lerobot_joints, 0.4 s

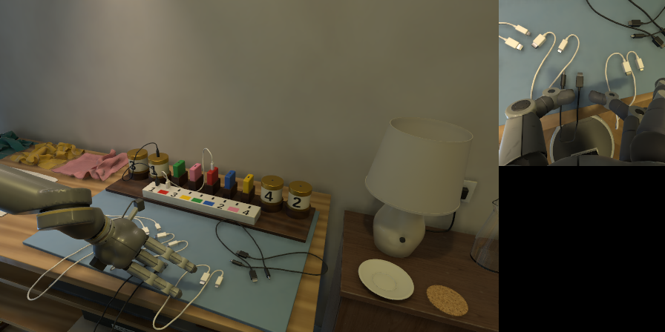R joints -74 92 -53 137 -12 -58 -150, 494 -7 61, 51 -18 -84, -23 -97 8, 22, tips 0 -24 158, 30 124 157, 0 21 160, -30 123 159. Torso joints 975. Base. Camera 34 -423 627, 84 30 -45, 36 -93 4
{"j1.pos": -74.1, "j2.pos": 91.7, "j3.pos": -53.1, "j4.pos": 136.6, "j5.pos": -12.3, "j6.pos": -57.6, "j7.pos": -149.7, "grip.pos": 14, "thumb_x.pos": 0.0, "thumb_y.pos": -23.6, "thumb_z.pos": 157.8, "index_x.pos": 30.3, "index_y.pos": 124.3, "index_z.pos": 157.1, "middle_x.pos": 0.0, "middle_y.pos": 21.4, "middle_z.pos": 160.4, "ring_x.pos": -30.3, "ring_y.pos": 122.6, "ring_z.pos": 158.9, "t1.pos": 975.1, "forward.pos": 0.0, "left.pos": 0.0, "turn_left.pos": 0.0}

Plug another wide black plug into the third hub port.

{"j1.pos": -73.8, "j2.pos": 92.1, "j3.pos": -53.0, "j4.pos": 136.1, "j5.pos": -12.2, "j6.pos": -57.6, "j7.pos": -149.6, "grip.pos": 14, "thumb_x.pos": 0.0, "thumb_y.pos": -23.3, "thumb_z.pos": 157.8, "index_x.pos": 30.3, "index_y.pos": 124.5, "index_z.pos": 156.9, "middle_x.pos": 0.0, "middle_y.pos": 21.4, "middle_z.pos": 160.5, "ring_x.pos": -30.3, "ring_y.pos": 125.1, "ring_z.pos": 156.6, "t1.pos": 975.2, "forward.pos": 0.0, "left.pos": 0.0, "turn_left.pos": 0.0}
